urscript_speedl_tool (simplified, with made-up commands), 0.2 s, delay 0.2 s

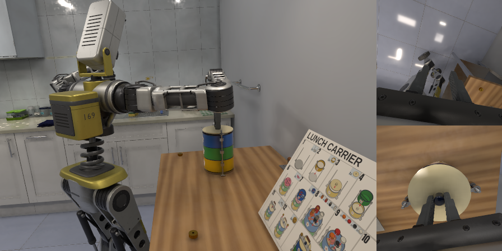R 110 280 1118, -1 100 0, -10 -1 100, 21. L -429 202 1457, 0 100 1, 99 0 16, 43. Base. Camera 481, -1 24 97, 100 6 0

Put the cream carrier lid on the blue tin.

right: speedl(in_tool([0.000, 0.000, 0.013, 0.00, 0.00, 0.00]), a=5)
right: rq_move(229)
left: speedl(in_tool([0.000, 0.000, 0.000, 0.00, 0.00, 0.00]), a=5)
left: rq_move(155)
set_base([0.000, 0.000, 0.00])
